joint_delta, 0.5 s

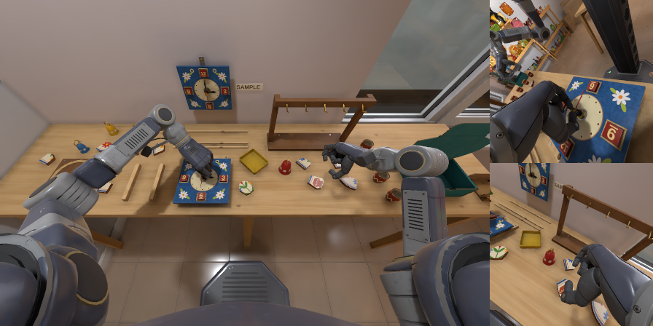R joints 86 36 -67 111 62 -82 0, 435 -270 991, 0 34 -94, 98 16 6, 19, tips 17 23 107, 17 71 108, 6 44 74, -10 40 66, -22 39 59. L joints 41 62 -80 68 103 -94 -102, 453 149 918, -1 -11 -99, 60 80 -10, 0, tips 18 -35 106, 19 -56 108, 7 -44 67, -10 -41 59, -21 -40 53. Torso joints 636. Base. Head 0 55. Camera 106 0 1487, 57 0 -82, 0 -100 0

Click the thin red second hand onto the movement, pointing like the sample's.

R501499499499499501499501t500500500i500500500m500500500r500500500l501500499 L502499488495504510488501t501497499i500502499m500500500r501500500l501500500 B500500500
